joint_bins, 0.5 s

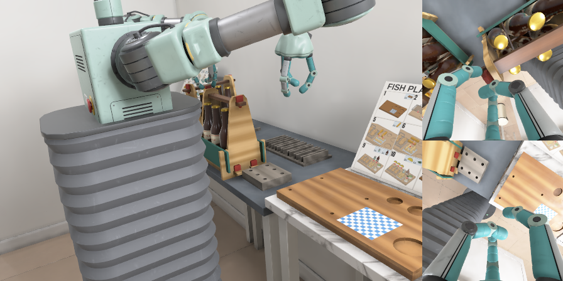R joints 108 46 -93 116 -103 100 -50, 433 -165 352, 1 18 -98, -1 -98 -18, 32, tips 0 17 122, 24 14 147, -24 14 147. L joints 122 64 -119 111 -107 100 -78, 434 358 309, 1 -4 -100, 0 -100 4, 32, tips 0 -15 122, 25 -14 148, -24 -13 147. Torso joints 496. Base. Camera -157 -912 538, 39 87 -31, 89 -44 -11

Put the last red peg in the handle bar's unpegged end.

128 128 128 128 128 128 128 58 128 128 127 128 128 128 128 128 128 131 135 126 132 125 130 125 60 128 127 126 128 128 127 128 128 128 128 128 128 128
